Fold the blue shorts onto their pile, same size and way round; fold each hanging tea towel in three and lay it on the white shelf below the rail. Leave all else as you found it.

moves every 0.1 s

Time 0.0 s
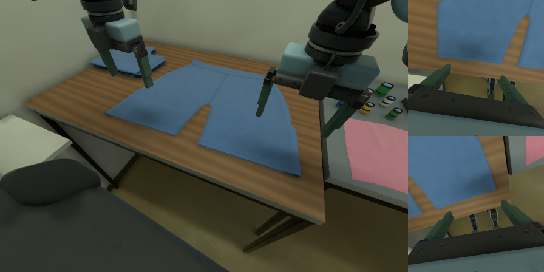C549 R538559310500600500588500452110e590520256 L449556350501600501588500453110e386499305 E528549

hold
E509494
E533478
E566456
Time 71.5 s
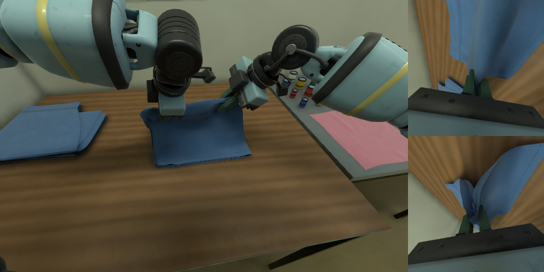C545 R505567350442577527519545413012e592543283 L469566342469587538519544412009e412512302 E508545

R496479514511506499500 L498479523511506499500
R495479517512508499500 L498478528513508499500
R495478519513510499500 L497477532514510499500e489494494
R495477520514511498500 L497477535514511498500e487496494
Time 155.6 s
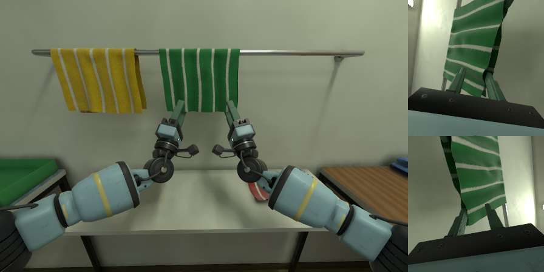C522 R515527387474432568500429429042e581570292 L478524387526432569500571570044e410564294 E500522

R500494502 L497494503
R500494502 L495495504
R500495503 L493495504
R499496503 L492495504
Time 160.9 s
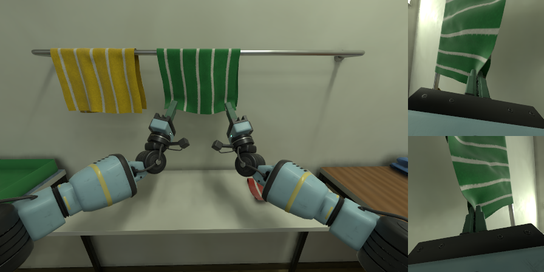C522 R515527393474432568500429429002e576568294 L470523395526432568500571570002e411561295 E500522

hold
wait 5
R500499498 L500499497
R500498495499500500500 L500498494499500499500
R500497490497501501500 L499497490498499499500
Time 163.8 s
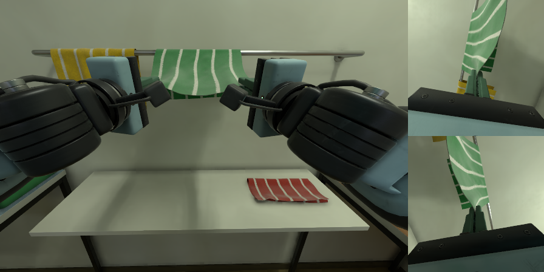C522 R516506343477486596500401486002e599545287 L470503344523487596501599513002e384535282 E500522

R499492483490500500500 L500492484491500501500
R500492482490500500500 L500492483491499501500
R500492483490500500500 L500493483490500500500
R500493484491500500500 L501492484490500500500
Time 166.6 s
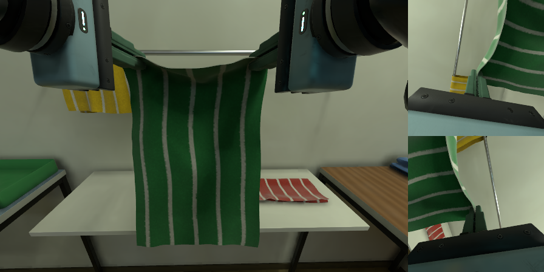C522 R516497325477522595500403523002e591527287 L470495326523522595500598478002e388517278 E500522

R500501504 L500501504
R500502507 L500502507
R500502510 L500502509
R500503513 L500503512
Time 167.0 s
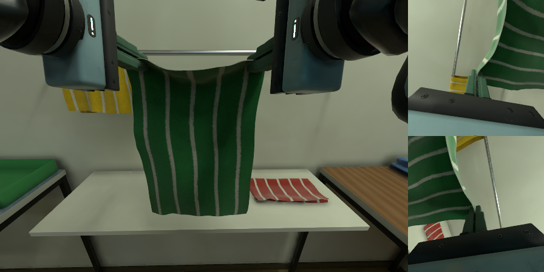C522 R516498329477522595500403523002e592528288 L470495329523522595500597477002e388518279 E500522

R500504515 L500504515e500503501
R500504518 L500504518e500504502
R500504520 L500504520e501505503
R500505522 L500506523
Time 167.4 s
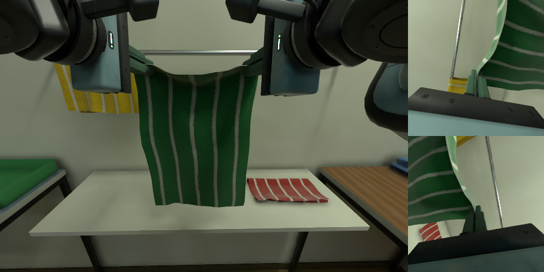C522 R516500337477522595500403523002e592531288 L470497338523522595500597477002e389520280 E500522

R500506524 L500506524
R500505526499500500500 L500506525
R500506527 L500506527499500500500
R500506527 L500506528
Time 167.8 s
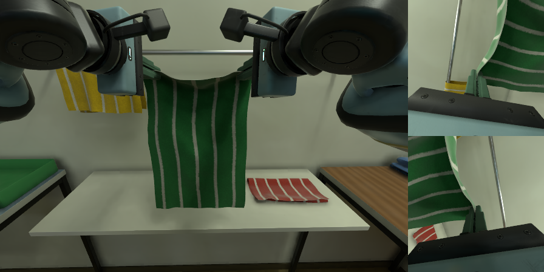C522 R516503349477523595500403524002e591534290 L470500349523523595500597476002e391523282 E500522

R500506528e497504502 L500507528
R500507530e497503503 L500507529
R500507530 L500507530
R501507530499500500500 L500508530
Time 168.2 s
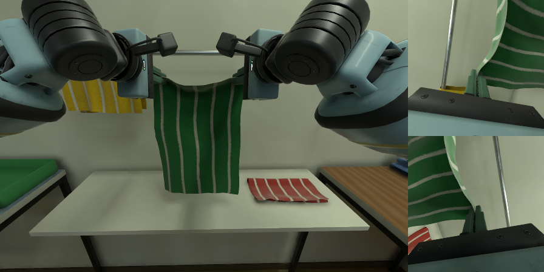C522 R516506362477524595500403524002e589536291 L470503363523523595500597476002e394527285 E500522

R501506530 L500507529499500499500
R500506529 L500506529
R500507529 L500506529500500500500e509503505
R500507528 L500507528e510501505
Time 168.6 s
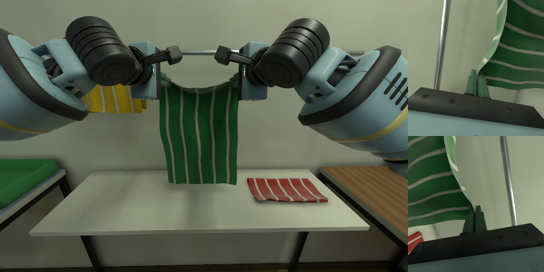C522 R516509375477524594500403525002e585538292 L470506376523524594500597475002e398528288 E500522

R500506527 L499506527
R500505525 L500506525
R499505524 L500506524
R500505523499500501500 L500506523499500500500
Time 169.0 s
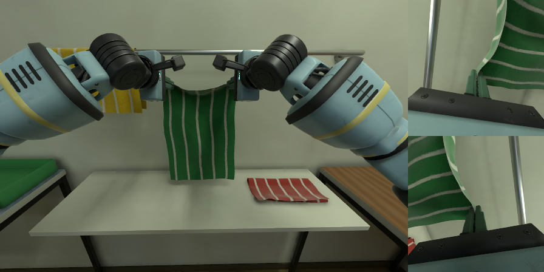C522 R516511386477524594500403525002e580539294 L470509387523524594500597475002e403530291 E500522

R500505521 L499505521
R500504518 L500504518
R500503515 L501503515
R501502513 L500503513
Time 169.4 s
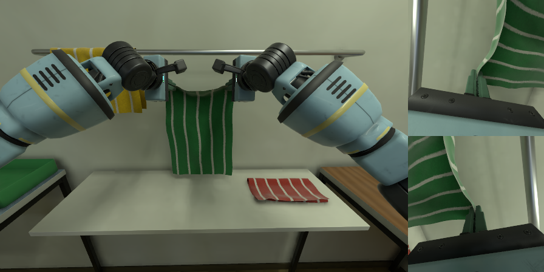C522 R516513394477525594500403526002e576539295 L470510395523525594500597474002e409530293 E500522

R500502510 L500502510
R500502507 L499502507
R500501504 L500501504
R500500502 L500500502
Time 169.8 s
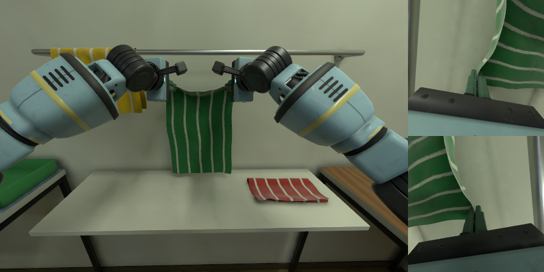C522 R516514397477525594500403526002e574538296 L470511398523525594500597474002e411531293 E500522

hold
L500500500
hold
hold
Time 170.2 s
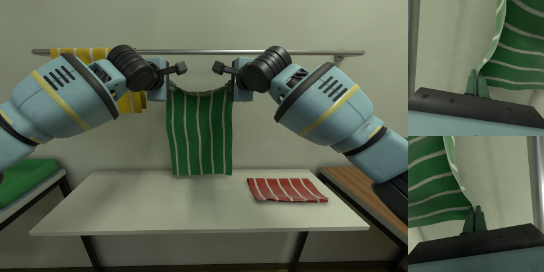C522 R516514397477525594500403526002e573538296 L470511398523525594500597474002e411531293 E500522

hold
hold
hold
hold
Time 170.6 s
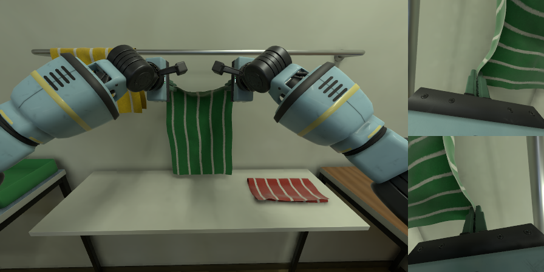C522 R516514397477525594500403526002e573538296 L470511398523525594500597474002e411531293 E500522

hold
hold
hold
hold
hold
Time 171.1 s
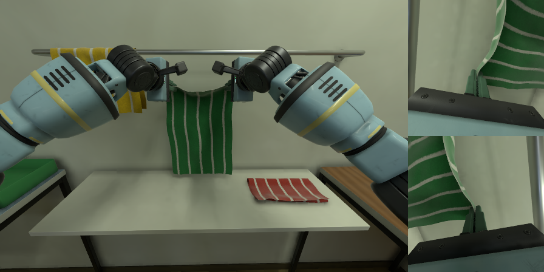C522 R516514397477525594500403526002e573538296 L470511398523525594500597474002e411531293 E500522

hold
hold
hold
R500502499 L500502498
R500505497 L500504496
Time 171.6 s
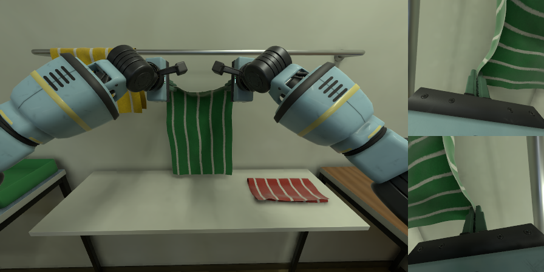C522 R516514397477525594500403526002e574538296 L470511398523525594500597474002e411531293 E500522

R500509494 L500507494
R500511492 L500509493
R500512491 L500511491
R500512490e510506499 L500511489
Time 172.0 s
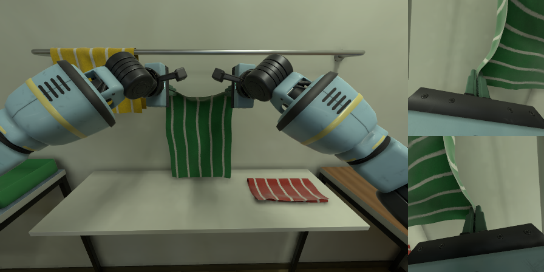C522 R516518393477525594500403525002e577542295 L470515394523525594500597475002e407534293 E500522

R500513489 L500512488
R500513487 L500512487
R500514485 L500513485e486504495
R500514484 L500514484
